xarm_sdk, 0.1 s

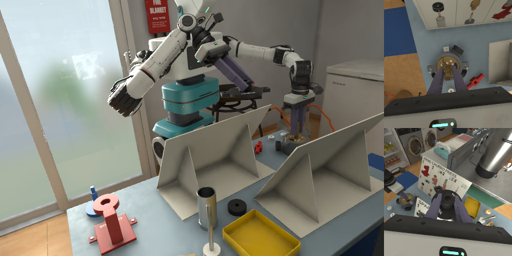R 501 -196 372, 73 19 -66, 24 -97 -1, 39. L 531 128 100, 0 1 -100, -23 -97 -1, 27. Base. Camera 936 -824 574, -68 61 -41, 69 72 -8
right.set_servo_cartesian([500.9, -196.0, 372.3, -179.5, -48.5, 13.7])
right.set_gripper_position(259)
left.set_servo_cartesian([530.5, 128.4, 99.6, -179.5, -0.1, -13.1])
left.set_gripper_position(182)
base.move(0.0, 0.0, 0.0)

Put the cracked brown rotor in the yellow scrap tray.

right.set_servo_cartesian([500.7, -196.0, 372.7, -179.5, -48.6, 13.7])
right.set_gripper_position(204)
left.set_servo_cartesian([530.5, 128.8, 99.3, -179.5, -0.2, -13.1])
left.set_gripper_position(81)
